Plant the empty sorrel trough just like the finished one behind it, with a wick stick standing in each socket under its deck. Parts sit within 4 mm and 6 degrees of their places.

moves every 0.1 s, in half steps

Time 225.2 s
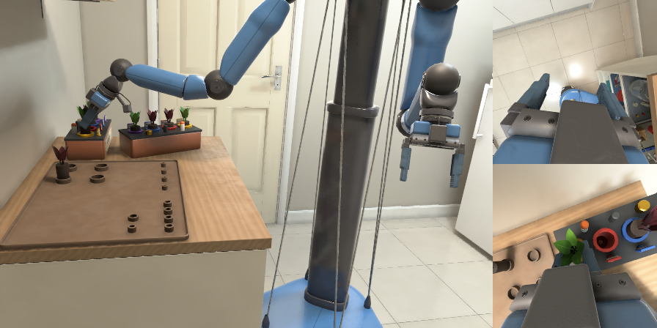C520 R368598603442582498497500600028e481555599 L606584469491593463403500525094e628568558

R501520502
R501514502
R500506500
R502502499
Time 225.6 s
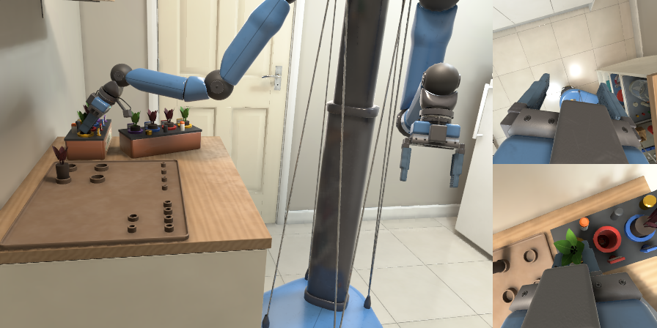C520 R368601603442582498497500600028e481556599 L606584469491593463403500525094e628568558

hold
R500500500
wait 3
R500498500500500500516
hold
hold
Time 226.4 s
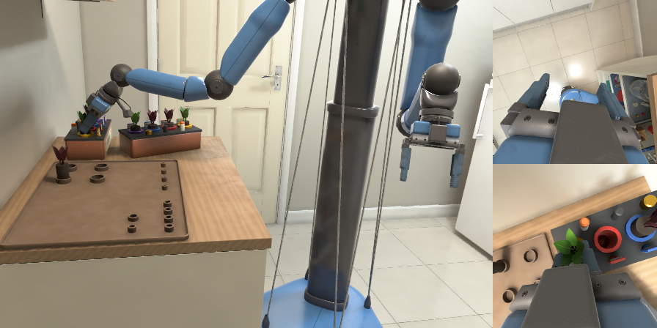C520 R368601603442582498497500600028e481556599 L606584469491593463403500525094e628568558

hold
hold
hold
R507492500
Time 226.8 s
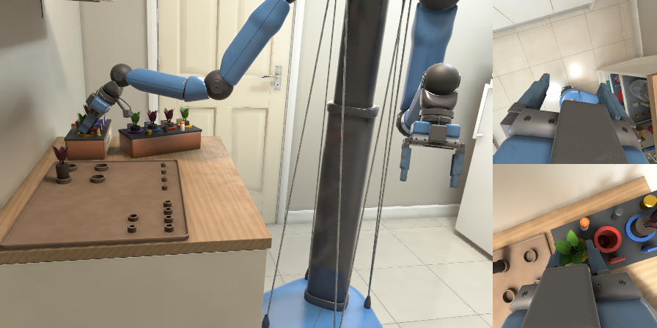C520 R368601603442582498497500600044e481556599 L606584469491593463403500525094e628568558

R514478501
R524460502
R535440500
R533428492
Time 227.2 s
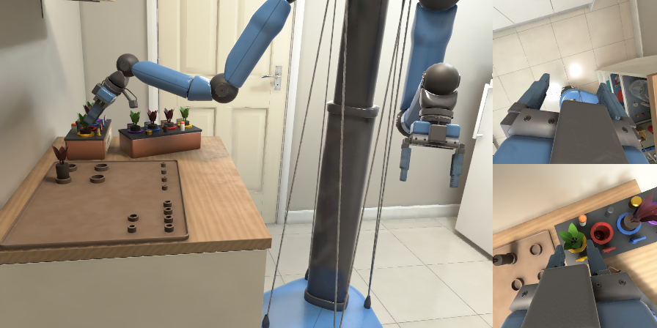C520 R374591603442582498497500600044e486558598 L606584469491593463403500525094e628568558

R516424479499502498500
R503432459501504497500
R500448433501506497500
R501464411501506497500
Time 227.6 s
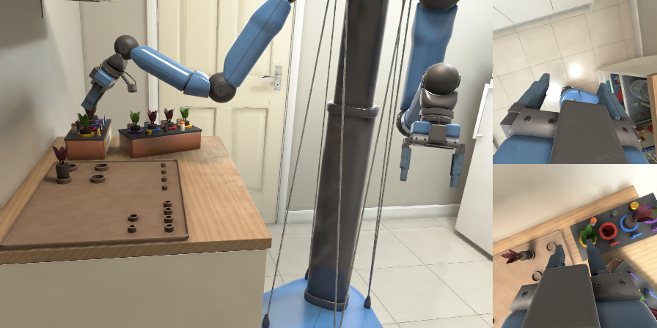C520 R375577592443582500501500600044e484557595 L606584469491593463403500525094e628568558

R503480403501508497500
R504492400499508498500
R504504400499508498500
R505514402501508497500
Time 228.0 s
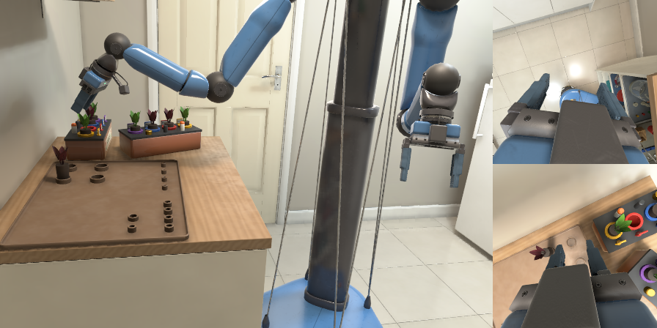C520 R376577570445583504507500600044e482555586 L606584469491593463403500525094e628568558

R503524403501506497500
R502532406498506497500
R504540409498506497500
R504546416499506498500
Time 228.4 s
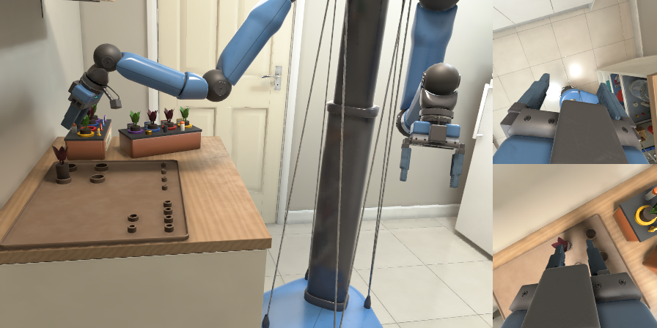C520 R377584549447585507512500599044e480553576 L606584469491593463403500525094e628568558

R505556430499506498500
R504560451
R501560478
R501550495500500500500
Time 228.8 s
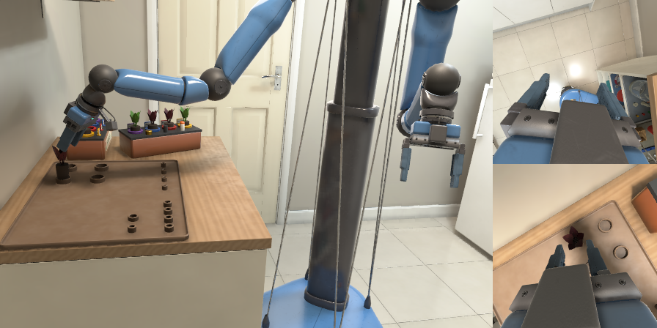C520 R378598541448585508515500599044e480551571 L606584469491593464403500525094e628568558

R503534501
R501516502
hold
R500500500
hold
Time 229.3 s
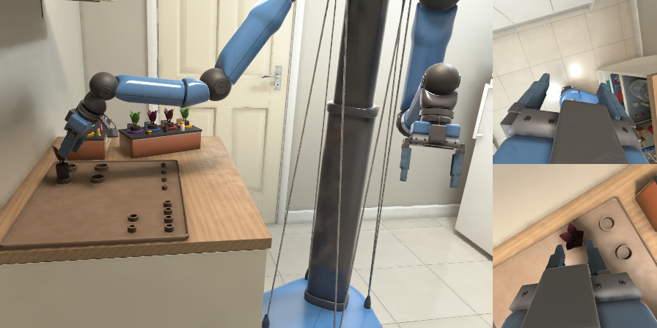C520 R378601541448585508515500599044e480551571 L606584469491593463403500525094e628568558

hold
R500498500
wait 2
R494512501
R486528504
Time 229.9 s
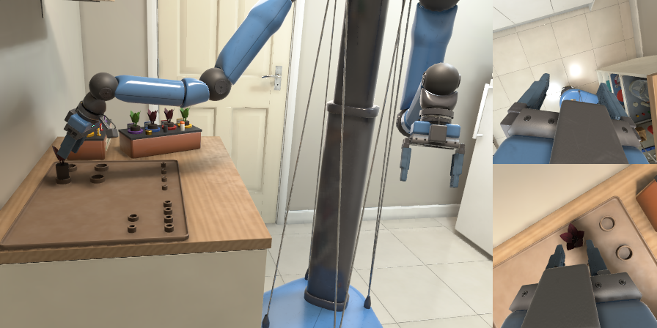C520 R378602541448585508515500599044e480551571 L606584469491593463403500525094e628568558

R478542506498500501500
R475546505
R480536505
R488522503
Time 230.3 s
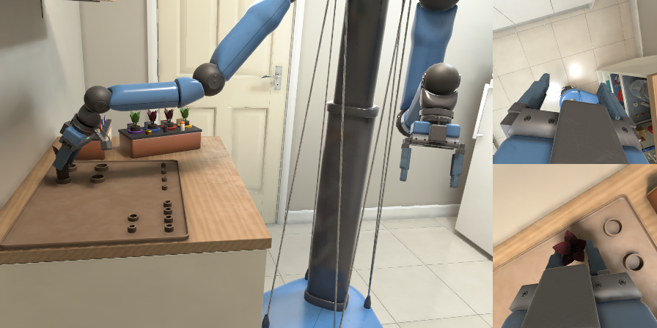C520 R373611542448585508515500599044e475547570 L606584469491593463403500525094e628568558

R496510500
hold
hold
hold
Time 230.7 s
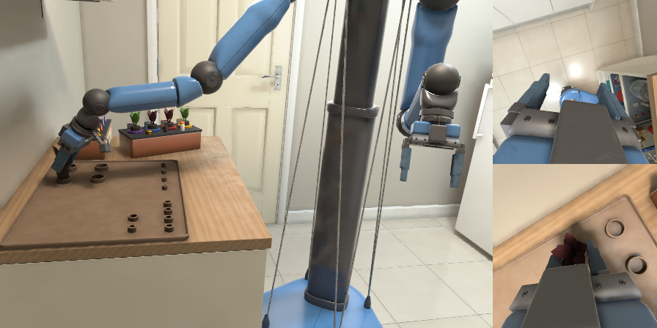C520 R372612542448585507515500599044e474546570 L606584469491593463403500525094e628568558

hold
R500500500500502500497
R500500500500502500496
hold
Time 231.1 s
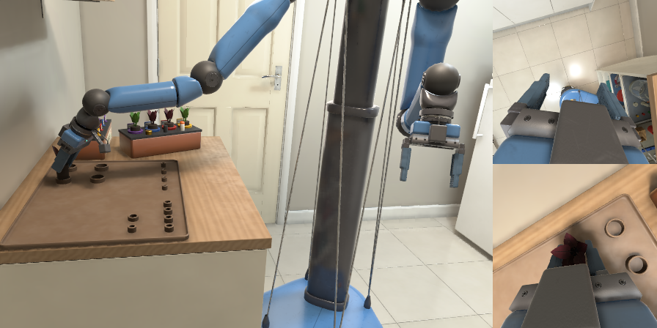C520 R372612542448585508516500599040e474546570 L606584469491593463403500525094e628568558

R501498502500500500497
hold
R500500500500500500497
hold
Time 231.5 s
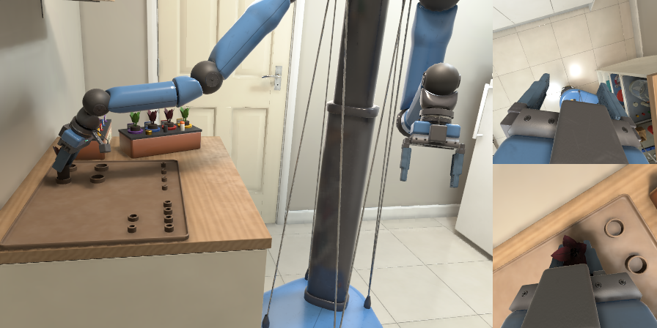C520 R372612542448585508516500599035e474546570 L606584469491593463403500525094e628568558

R500500500500500500497
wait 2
R500500500500500500496
R500500500500500500509
R500500500500500500497
R500500500500500500496
R500500500500500500509
hold
R500500500500500500497
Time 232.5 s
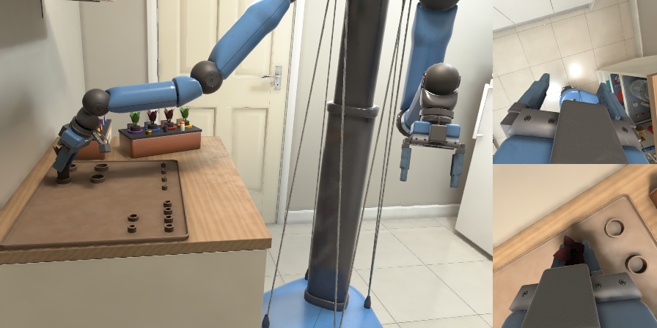C520 R372612542448585508516500599030e474546570 L606584469491593463403500525094e628568558

R500500500500500500496
R500500500500500500509
hold
R500498500500500500509
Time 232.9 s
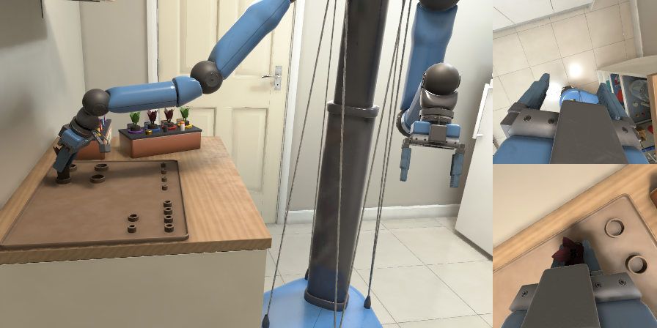C520 R372612542448585508516500599031e474546570 L606584469491593463403500525094e628568558

hold
hold
hold
R501494502
R501488502
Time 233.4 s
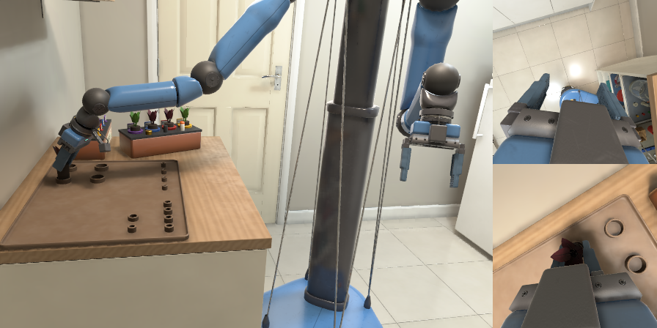C520 R372612542448585508516500599031e474546570 L606584469491593463403500525094e628568558

R500482500
R500472500
R500450500
R500430504
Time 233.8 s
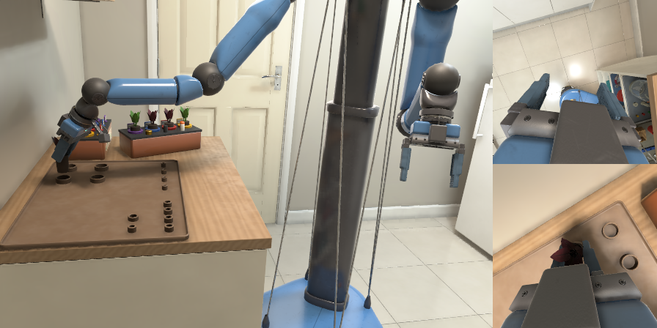C520 R372603542448585508515500599031e475547571 L606584469491593464403500525094e628568558

R500414519
R497406539
R493412560
R493424579
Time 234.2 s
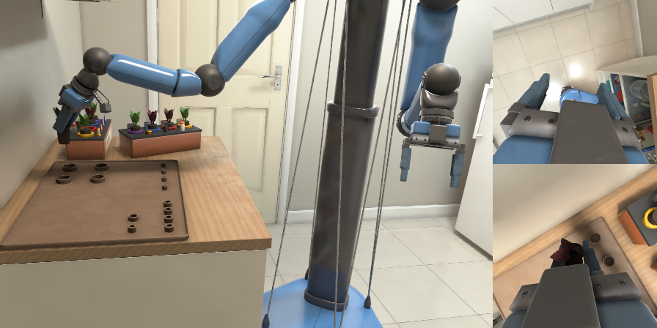C520 R371584552448585508515501599031e475549574 L606584469491593464403500525094e628568558

R491440591
R491450598
R490458601
R489464604501500502500
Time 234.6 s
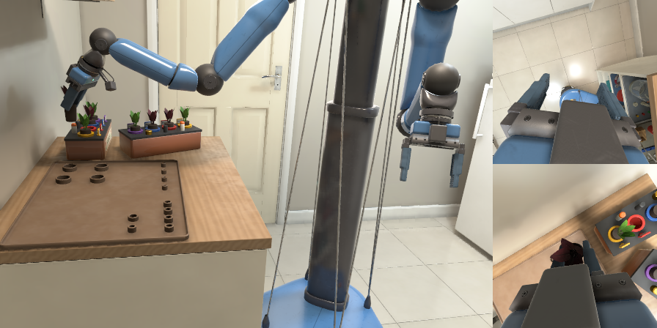C520 R369573573448585508515500599031e474550583 L606584469491593463403500525094e628568558

R490470606
R491476607
R490482608
R488492609
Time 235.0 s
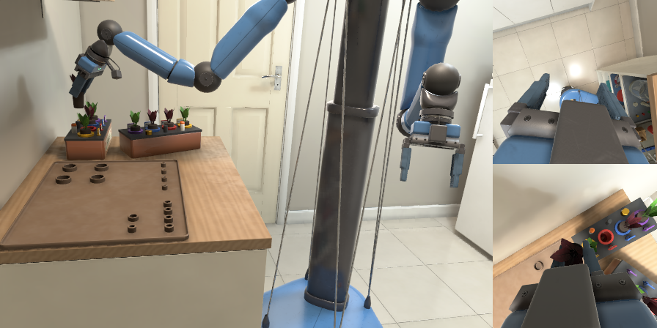C520 R366569597447585508515500599031e472549593 L606584469491593464403500525094e628568558

R489506607
R490520601
R492542581
R495562559
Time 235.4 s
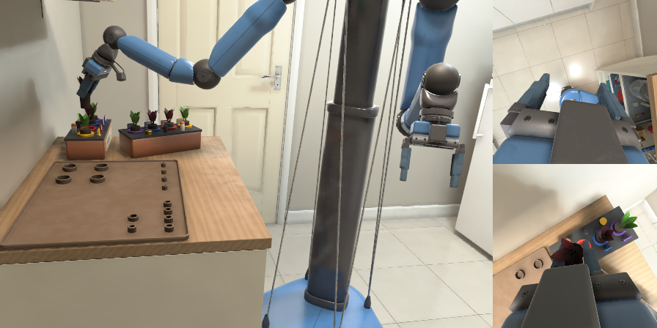C520 R364576617447585508515500599031e471548602 L606584469491593463403500525094e628568558

R498570532
R500566512
R500550500502498499500
R502530499
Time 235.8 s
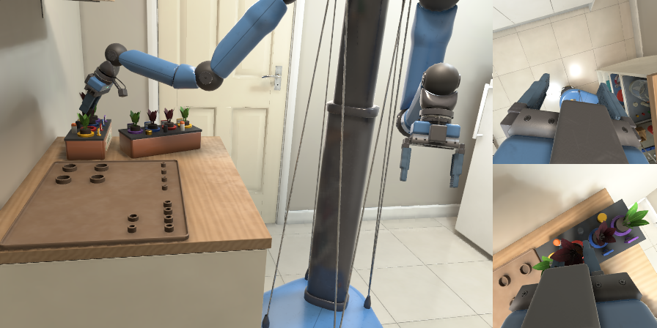C520 R364588620448585508514500599031e473549604 L606584469491593464403500525094e628568558

R502512499500500500500
hold
hold
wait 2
R500494500
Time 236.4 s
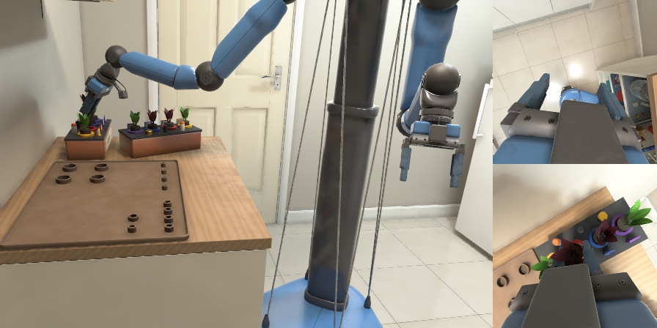C520 R364589620447585508515500599031e473550604 L606584469491593463403500525094e628568558

R500484500
R499466498
R500448493
R502432480
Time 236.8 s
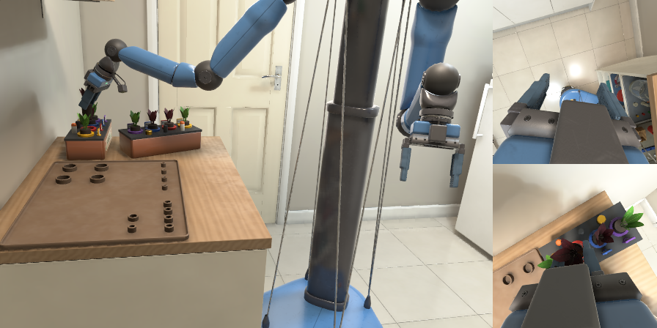C520 R364584620447585508515500599031e472549603 L606584469491593463403500525094e628568558

R502426464
R502438441500502500500
R503458422
R503480410
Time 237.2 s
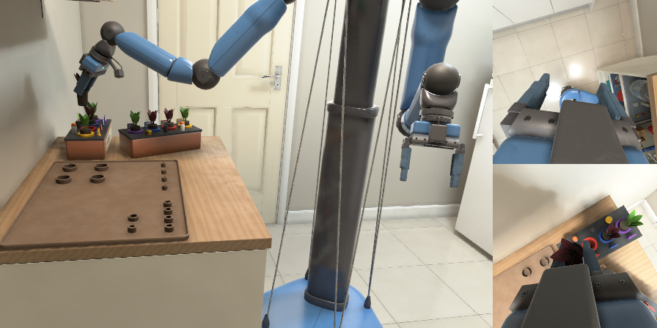C520 R364570610447584508515500599031e470548598 L606584469491593463403500525094e628568558

R501496404499502498500
R502514401
R503526403
R504540409
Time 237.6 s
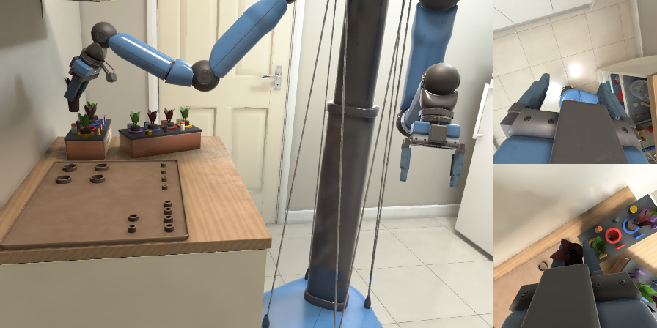C520 R365572586448585509516500599031e471548589 L606584469491593463403500525094e628568558

R504550416498502501500
R502564429
R501578443
R501588462
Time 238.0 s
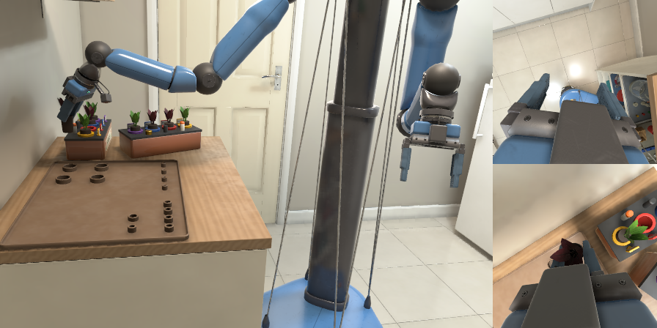C520 R366586570448585509518500598031e473549582 L606584469491593464403500525094e628568558

R500588477
R502576487
R501560495500502500500
R502540499
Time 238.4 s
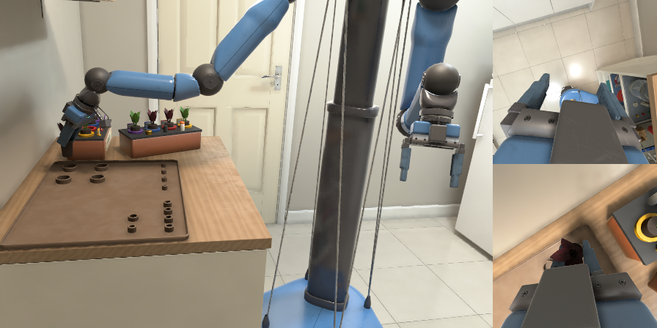C520 R366603566448585509518500598031e474549581 L606584469491593463403500525094e628568558

R502524499
hold
R500502500
hold
hold
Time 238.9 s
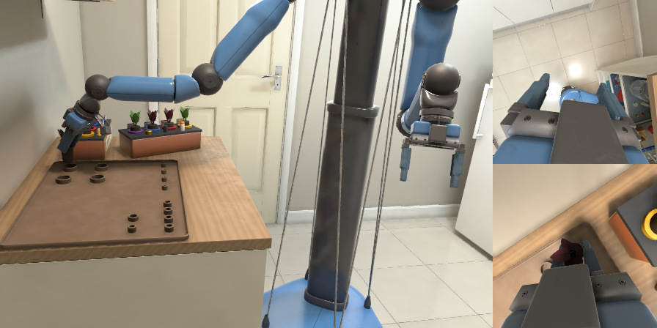C520 R366606566448585509518500598031e474549581 L606584469491593463403500525094e628568558

hold
R504502502495500499500
R505510501491500496500
R504524502
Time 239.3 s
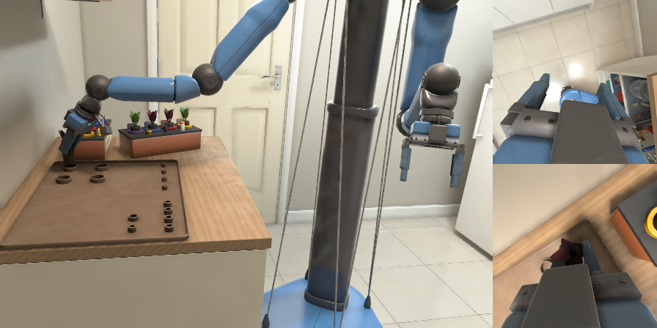C520 R367608566450586506518504598031e474549582 L606584469491593464403500525094e628568558

R501530502
R500512500
R500490500
R502494499
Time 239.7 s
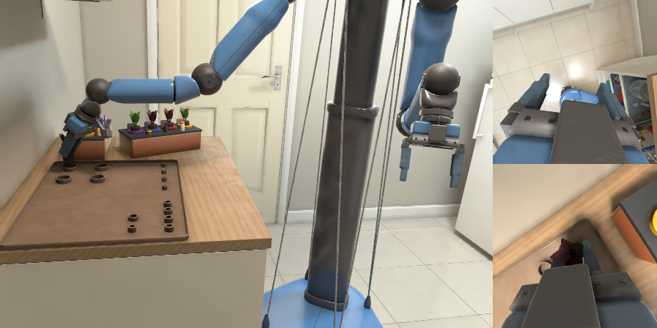C520 R367610566450586506518504598031e473549582 L606584469491593463403500525094e628568558

R503508501
R501512502
R498508501
hold
